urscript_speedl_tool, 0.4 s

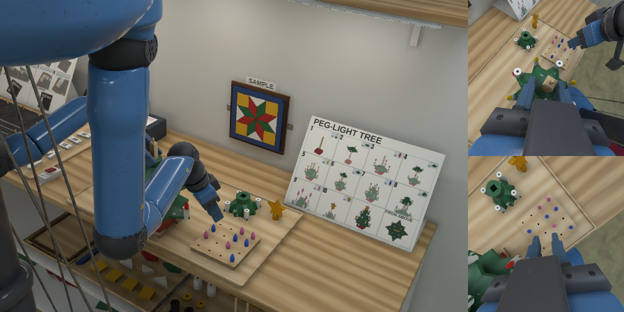R -18 850 1097, 36 91 20, 48 0 -88, 25. L -198 753 1221, 66 74 -11, -16 0 -99, 42. Base. Camera 989, 2 52 85, 100 -4 0

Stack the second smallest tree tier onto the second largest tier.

speedl(in_tool([0.000, 0.000, 0.000, 0.00, 0.00, 0.00]), a=5) # right
rq_move(188) # right
speedl(in_tool([-0.002, 0.001, 0.002, 0.00, 0.00, 0.00]), a=5) # left
rq_move(87) # left
set_base([0.000, 0.000, 0.000])
